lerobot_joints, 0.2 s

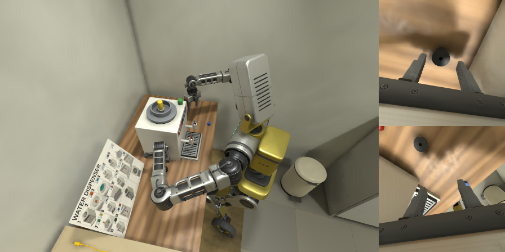R joints 93 43 -93 89 -84 91 -116, 482 -215 162, -7 2 -100, -32 -95 0, 60. L joints 73 51 -89 103 -103 81 -107, 433 228 46, 0 0 -100, 34 -94 0, 60. Torso joints 347. Base. Camera 7 610 1066, 34 -55 -76, -86 -51 -1
{"right_j1.pos": 93.1, "right_j2.pos": 43.0, "right_j3.pos": -92.8, "right_j4.pos": 88.7, "right_j5.pos": -84.1, "right_j6.pos": 91.3, "right_j7.pos": -115.9, "right_grip.pos": 54, "left_j1.pos": 73.2, "left_j2.pos": 51.1, "left_j3.pos": -88.5, "left_j4.pos": 102.6, "left_j5.pos": -103.1, "left_j6.pos": 81.1, "left_j7.pos": -107.4, "left_grip.pos": 55, "t1.pos": 347.5, "forward.pos": 0.0, "left.pos": 0.0, "turn_left.pos": 0.0}

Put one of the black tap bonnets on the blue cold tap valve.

{"right_j1.pos": 87.9, "right_j2.pos": 37.9, "right_j3.pos": -94.3, "right_j4.pos": 78.5, "right_j5.pos": -88.0, "right_j6.pos": 85.8, "right_j7.pos": -122.5, "right_grip.pos": 54, "left_j1.pos": 73.3, "left_j2.pos": 51.1, "left_j3.pos": -88.5, "left_j4.pos": 102.6, "left_j5.pos": -103.0, "left_j6.pos": 81.1, "left_j7.pos": -107.4, "left_grip.pos": 55, "t1.pos": 347.5, "forward.pos": 0.0, "left.pos": 0.1, "turn_left.pos": 0.0}
